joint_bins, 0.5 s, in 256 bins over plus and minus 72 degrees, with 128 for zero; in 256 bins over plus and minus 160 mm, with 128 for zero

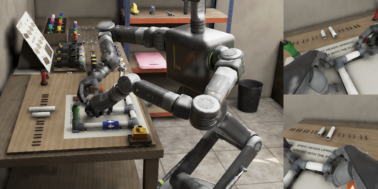R joints 93 66 -103 132 29 -55 128, 482 -177 891, 29 57 -77, 89 -45 0, 22, tips 15 27 124, 23 64 126, 6 64 125, -10 43 56, -22 42 51. L joints 77 30 -73 101 67 -55 53, 502 -38 892, -20 -42 -88, -90 44 0, 52, tips 15 -13 124, 24 -80 126, 7 -80 126, -10 -40 66, -22 -39 59. Torso joints 226. Base. Camera 1194 1227 1571, -54 -75 -38, -82 57 2

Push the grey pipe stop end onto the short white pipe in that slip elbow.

128 125 129 128 128 126 130 18 130 132 126 128 126 127 128 125 126 128 128 128 128 128 128 128 126 128 129 126 127 130 137 128 128 128 128 128 127 128 128 128 128 128 128 128 128 128 128 128 128 128
